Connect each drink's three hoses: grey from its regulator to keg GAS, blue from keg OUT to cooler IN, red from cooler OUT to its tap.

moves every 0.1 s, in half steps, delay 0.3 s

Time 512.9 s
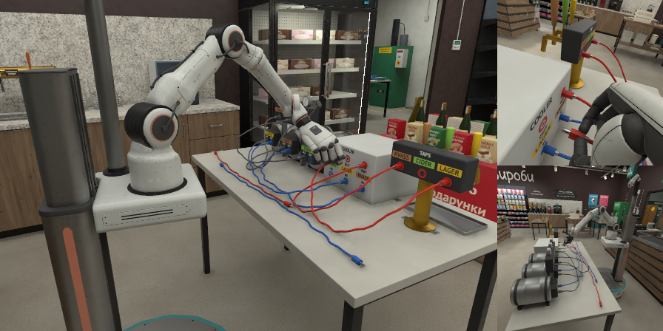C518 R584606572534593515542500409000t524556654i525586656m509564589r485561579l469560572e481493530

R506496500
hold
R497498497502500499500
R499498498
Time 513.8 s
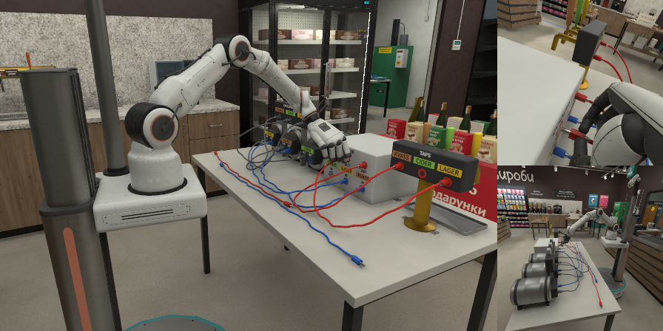C518 R589606574530594514543500410000t524556654i525586656m509564589r485561579l469560572e484498531

R503494497
R504494499
R506496500
R504500499
R504500499
R506498500
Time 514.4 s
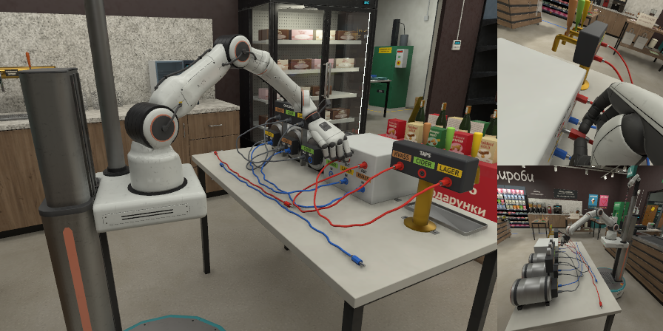C518 R590605575530594514543500410000t524556654i525586656m509564589r485561579l469560572e485498531

R507496502
R508496503
R511496504
hold
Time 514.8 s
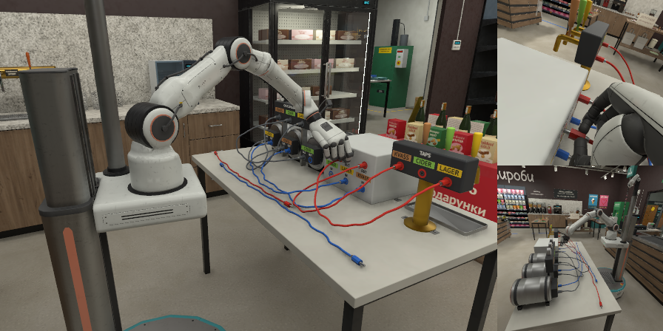C518 R592606575530595513543499410000t524556654i525586656m509564589r485561579l469560572e486500532

hold
hold
hold
R505496503500504500500
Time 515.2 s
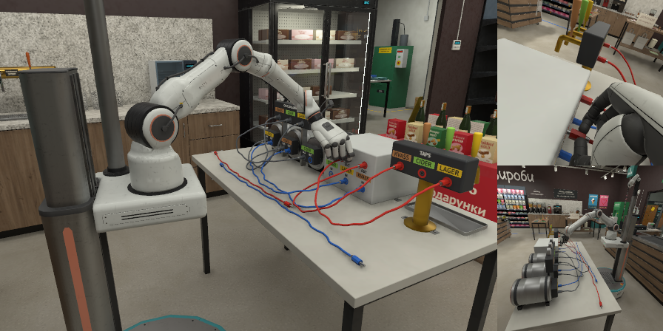C518 R593606576530594513542500409000t523556654i525586656m509564589r485561579l469560572e486501532

R511496509500510500500
R515496511502510499500
R515496511502510499500
R518494511500510500500
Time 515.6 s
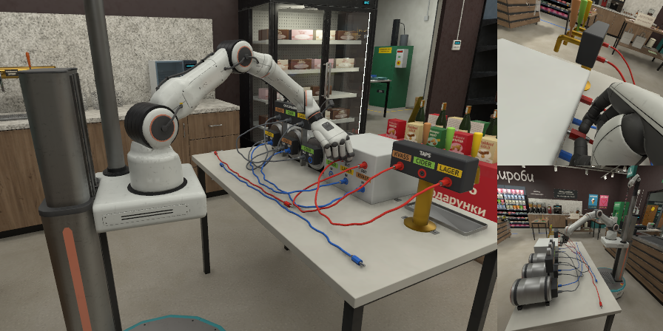C518 R593606576530595512540499408000t523556653i525586656m509564589r485561579l469560572e487502533

R518494511500508500500
R515494511
Rt508526485
R508494506503496500500
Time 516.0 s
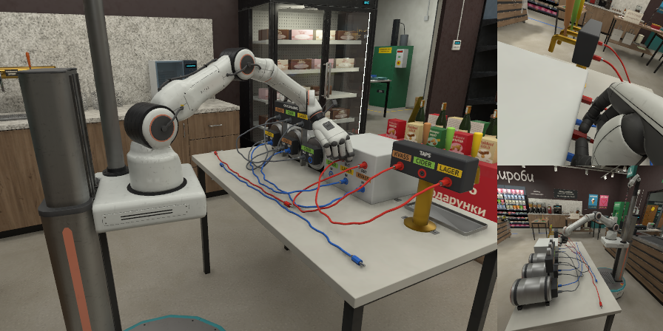C518 R595606577531595509532499405000t521557653i525586656m509564589r485561579l469560572e489509536

R504494502503492500500
R500496497500490500500
R497496497500490500500
R497496497
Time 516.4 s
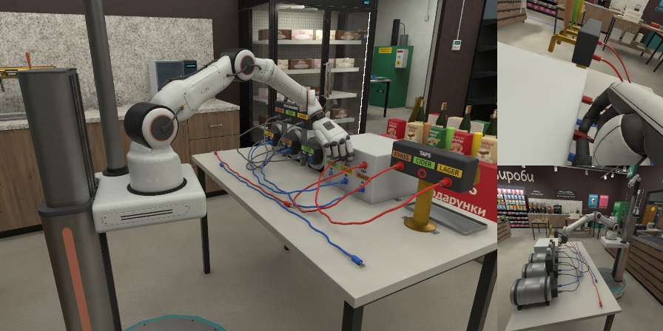C518 R595606577531594511533500406000t520557653i525587656m509564589r485561579l469560572e489508535

hold
hold
Rt503514493i503485493
Rt499500500i500499500
